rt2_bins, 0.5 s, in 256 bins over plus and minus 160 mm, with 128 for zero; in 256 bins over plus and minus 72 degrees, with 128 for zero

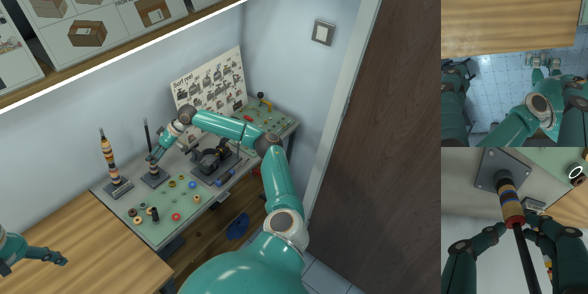R 681 -161 118, 31 54 -78, -68 70 21, 24, tips 0 -20 145, 12 22 147, -12 19 146. L 292 328 396, 0 0 -100, 0 -100 0, 126, tips 0 75 145, 12 -74 147, -12 -74 147. Base. Camera -176 228 1058, 55 -46 -70, -64 -77 1

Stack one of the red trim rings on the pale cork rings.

0 128 128 127 128 128 128 188 128 124 128 128 134 128 128 132 128 128 128 128 128 128 128 0 128 128 128 128 128 128 128 128 128 128 128 128
